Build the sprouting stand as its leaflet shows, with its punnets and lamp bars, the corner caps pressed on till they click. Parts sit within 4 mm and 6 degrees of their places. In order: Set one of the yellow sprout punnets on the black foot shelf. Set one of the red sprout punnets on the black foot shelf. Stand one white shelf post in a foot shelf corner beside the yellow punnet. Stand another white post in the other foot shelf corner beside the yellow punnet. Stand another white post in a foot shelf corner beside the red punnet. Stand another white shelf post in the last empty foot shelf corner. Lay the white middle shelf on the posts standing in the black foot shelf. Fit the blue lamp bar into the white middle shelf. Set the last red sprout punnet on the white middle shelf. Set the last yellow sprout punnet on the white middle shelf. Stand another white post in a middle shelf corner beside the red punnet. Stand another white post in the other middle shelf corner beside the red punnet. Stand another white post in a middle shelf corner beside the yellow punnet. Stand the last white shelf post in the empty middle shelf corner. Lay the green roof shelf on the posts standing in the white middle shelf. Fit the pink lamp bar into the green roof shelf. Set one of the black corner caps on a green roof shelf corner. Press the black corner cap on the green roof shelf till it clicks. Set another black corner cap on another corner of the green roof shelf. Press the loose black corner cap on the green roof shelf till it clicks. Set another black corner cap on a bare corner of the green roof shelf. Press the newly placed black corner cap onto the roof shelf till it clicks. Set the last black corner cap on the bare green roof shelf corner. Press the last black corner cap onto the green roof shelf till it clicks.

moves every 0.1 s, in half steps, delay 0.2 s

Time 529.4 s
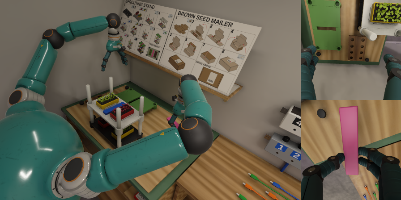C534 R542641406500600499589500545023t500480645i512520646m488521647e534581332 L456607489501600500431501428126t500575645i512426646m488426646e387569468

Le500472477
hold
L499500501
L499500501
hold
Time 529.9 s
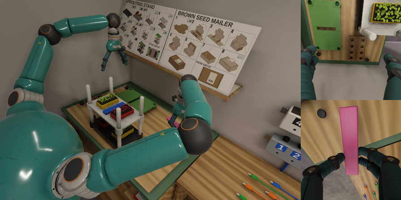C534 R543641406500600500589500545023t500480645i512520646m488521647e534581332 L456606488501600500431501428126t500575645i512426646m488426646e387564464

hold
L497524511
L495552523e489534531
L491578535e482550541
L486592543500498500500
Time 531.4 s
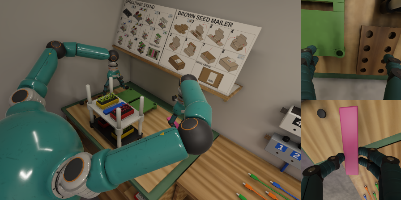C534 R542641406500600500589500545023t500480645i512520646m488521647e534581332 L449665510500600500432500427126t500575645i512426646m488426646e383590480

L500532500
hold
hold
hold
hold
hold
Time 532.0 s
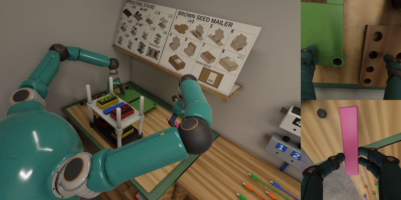C534 R542641406500600500589500545023t500480645i512520646m488521647e534581332 L449673510501600500432501427126t500575645i512426646m488426646e384592481

Lt500505498i500496498m500495498
Lt500514492i500486493m500486493
Lt500522485i500477487m500477487
Lt500522482i500476484m500476484
Lt500516486
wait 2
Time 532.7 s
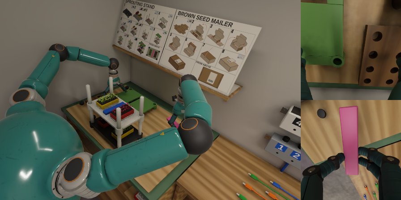C534 R542641406500600500589500545023t500480645i512520646m488521647e534581332 L449673510501600500432501427126t500599628i512401632m488401632e384592481

Lt500501499
L503502500
L523504500
L547506501
L564508501
L569510500
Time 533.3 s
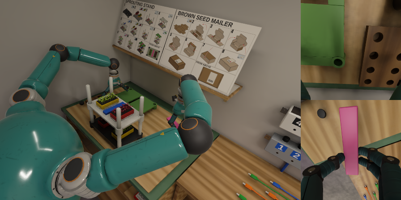C534 R542641406500600500589500545023t500480645i512520646m488521647e534581332 L452673510501600500432501427126t500602626i512399629m488398629e389593481

L572510500
L572510500
L572510500
L568510502e572528475
L562512502e575532472
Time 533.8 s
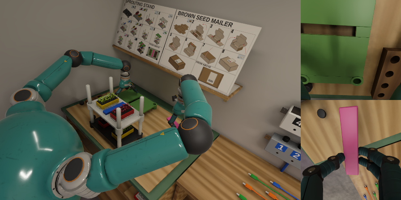C534 R542641406500600499589500545023t500480645i512520646m488521647e534581332 L471676511500600500432500427126t500602626i512399629m488398629e409601478

L555516501500498500500
L534528500
L511536500
L501524501
hold
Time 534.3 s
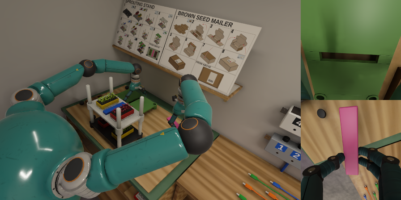C534 R543641406500600500589500545023t500480645i512520646m488521647e534581332 L484681512500600500433500426126t500602626i512399629m488398629e423610473

hold
Lt500496504i500505503m500505503
Lt500495505i500506504m500506504
Li500506504m500505503
Lt500495505i500506503m500505503
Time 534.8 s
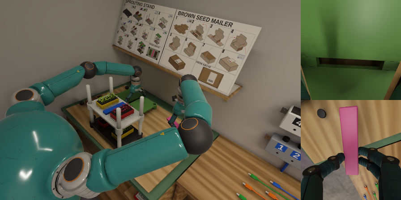C534 R542641406500600500589500545023t500480645i512520646m488521647e534581332 L484683512500600500433500426126t500599628i512402632m488402631e423610473

Lt500494505i500505503m500505503
Lt500494505i500499499m500505502
Lt500497502m500504503
Lt500492505i500506504m500503502
Lt500478511i500518509m500514508
Lt500464514i500529513m500526512
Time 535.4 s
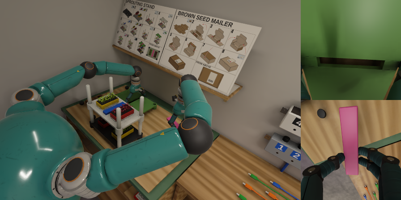C534 R542641406500600500589500545023t500480645i512520646m488521647e534581332 L484683512500600500433500426126t500593634i512406634m488406634e423610473

Lt500461514i500530513m500530513
Lt500461514i500530512m500530513
L500502500
L500490500t500462513
L499478501
L486470503
L469474500
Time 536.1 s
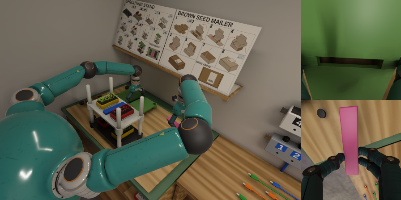C534 R543641406500600499589500545023t500480645i512520646m488521647e534581332 L484681512500600500433500426126t500590636i512409635m488408635e422609473

L453480499
Re500500500 L443484501e437460522
L441486501e434464519
L439488499t500463512m500531512e437470516
L439488499e437474514
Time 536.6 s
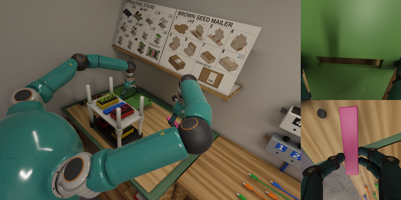C534 R542641406500600500589500545023t500480645i512520646m488521647e534581332 L472676512501600500433501426126t500590636i512409635m488408635e408600478

L439486499e437476511
L442484499e439478508
L448480499e443480504
L466458500500500500500e463474498
L486432500
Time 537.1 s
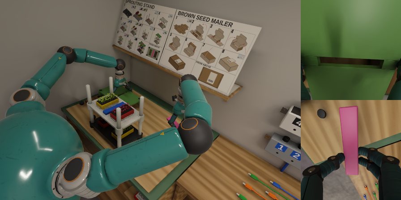C534 R542641406500600500589500545023t500480645i512520646m488521647e534581332 L456672511501600500433501426126t500590635i512410635m488409635e391594481

L497408500
L500396500
L500392500e501460482
L501390499
L503388497
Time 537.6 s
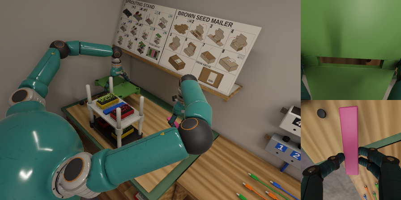C534 R542641406500600499589500545023t500480645i512520646m488521647e534581332 L454649511501600500433501426126t500590635i512410635m488409635e388585478

L503392494
L507396484
L514402469t500463513m500531513e525460471
L525424446
L533450429
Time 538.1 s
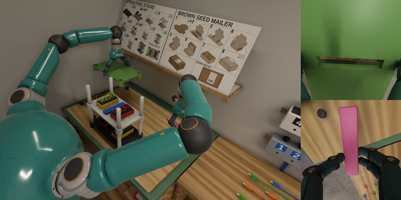C534 R542641406500600499589500545023t500480645i512520646m488521647e534581332 L456621508501600499433501426126t500590635i512410635m488409635e392576472

L534472413
L533482403e504472479
L525488396e500472477
L517490394e497482486
L507490395e497492494
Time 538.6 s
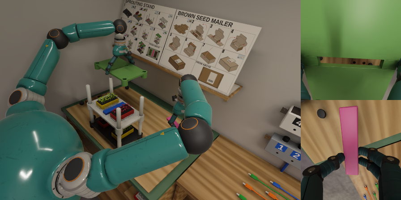C534 R543641406500600500589500545023t500480645i512520646m488521647e534581332 L465612484501600500432501426126t500590635i512410635m488409635e394568466

L501486395e499496499
L496488395e501502501
L493488401e503500500
L493492438
hold
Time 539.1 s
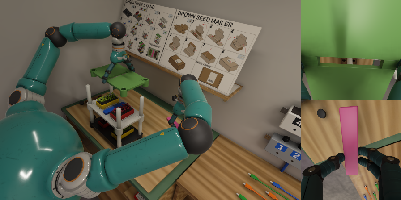C534 R543641406500600499589500545023t500480645i512520646m488521647e534581332 L466609456501600500432501426126t500590635i512410635m488409635e394567465

hold
hold
hold
hold
L492494459t500464513m500532513e501500499
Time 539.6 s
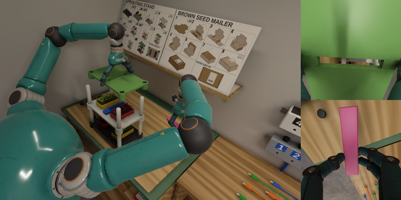C534 R543641406500600499589500545023t500480645i512520646m488521647e534581332 L466609453501600499432500426126t500590635i512410635m488409635e394566465

L485492424e504498496
L485496429
L491500458500502500500
L495500482
L500500494
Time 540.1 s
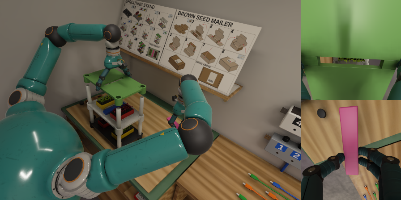C534 R542641406500600500589500545023t500480645i512520646m488521647e534581332 L463609440501600499432501427126t500590635i512410635m488409635e394566464

hold
hold
L501504499499498501500
L506510497
L504518499
L501522499
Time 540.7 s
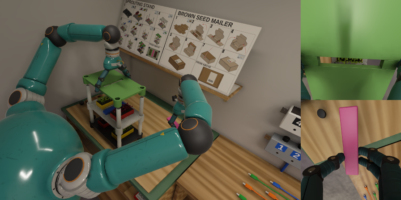C534 R542641406500600500589500545023t500480645i512520646m488521647e534581332 L463610439501600499432500426126t500590635i512410635m488409635e395566464

L500518500
L500514500
L500514500
L499512499t500465513m500533513
L497506500
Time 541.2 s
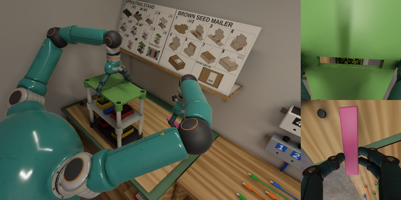C534 R542641406500600500589500545023t500480645i512520646m488521647e534581332 L464615439501600499432499426126t500590635i512410635m488409635e395568465

hold
hold
hold
R500474500 Lt500483508i500514507m500516508
R499446501 L500500500t500499500i500500501m500500501
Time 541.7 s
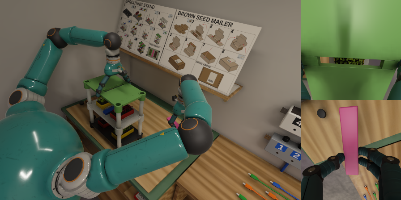C534 R542641406500600500589500545023t500480645i512520646m488521647e534581332 L464616439501600499432499426126t500591635i512410636m488410636e395568466

R494418503500496500500 L500498500t500501499i500498499m500498499
R490400504500492500500e479466513 Lt500502498i500497498m500497498
R485392507499488499500e473460519 Lt500503497i500496498m500497498
R478396512499484499500e471462527 L499494499t500508493i500491495m500491495
R466404517499476499500 L497482497500502500500t500509493i500491495m500491495
